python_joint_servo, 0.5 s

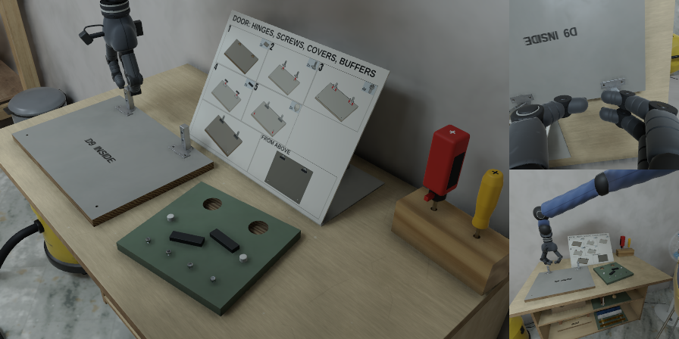R joints 90 6 -115 70 -67 8 109, 870 59 96, 1 -1 -100, 68 73 0, 18, tips 0 -21 158, 15 20 160, -15 20 160. Torso joints 874. Base. Camera -70 -588 662, 76 28 -59, 33 -94 -1
arm.servo_j([1.577, 0.109, -1.999, 1.227, -1.174, 0.131, 1.900])
arm.gripper.move(0.018)
arm.move_thumb(0.000, -0.021, 0.158)
arm.move_index(0.015, 0.020, 0.160)
arm.move_middle(-0.015, 0.020, 0.160)
torso.move(0.874)
base.move(0.000, 0.000, 0.000)

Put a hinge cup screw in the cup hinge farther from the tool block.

arm.servo_j([1.617, 0.242, -2.062, 1.536, -1.101, 0.045, 1.671])
arm.gripper.move(0.016)
arm.move_thumb(0.000, -0.020, 0.159)
arm.move_index(0.015, 0.019, 0.160)
arm.move_middle(-0.015, 0.018, 0.159)
torso.move(0.881)
